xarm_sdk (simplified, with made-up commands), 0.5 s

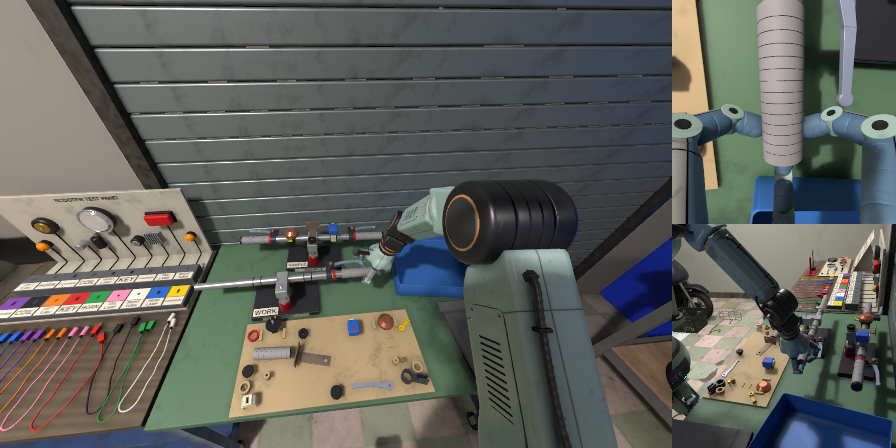R 550 82 98, 11 31 -94, 91 -42 -4, 28, tips 0 -25 130, 19 12 132, -16 9 130. Base. Camera 58 206 740, 77 -2 -64, -3 -100 0
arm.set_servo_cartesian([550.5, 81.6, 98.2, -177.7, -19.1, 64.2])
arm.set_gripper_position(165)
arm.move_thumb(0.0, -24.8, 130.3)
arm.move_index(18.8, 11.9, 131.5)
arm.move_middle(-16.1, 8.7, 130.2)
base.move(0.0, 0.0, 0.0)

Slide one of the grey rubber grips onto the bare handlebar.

arm.set_servo_cartesian([548.7, 100.0, 95.4, -177.6, -19.2, 64.3])
arm.set_gripper_position(75)
arm.move_thumb(0.0, -13.6, 124.2)
arm.move_index(-1.6, -1.0, 115.4)
arm.move_middle(4.3, -2.7, 114.5)
base.move(0.0, -0.1, 0.0)
